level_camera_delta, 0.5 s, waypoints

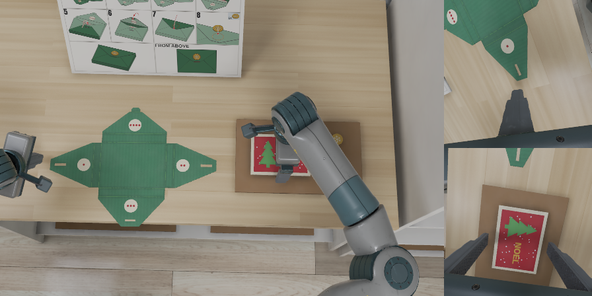R 142 1293 359, 0 100 -1, 2 1 100, 118. L -422 1285 342, 0 94 34, -27 33 -91, 0. Base. Camera 1335, 0 96 27, 100 0 0

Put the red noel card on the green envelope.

R502516501500500500500 L500500500 B500500500
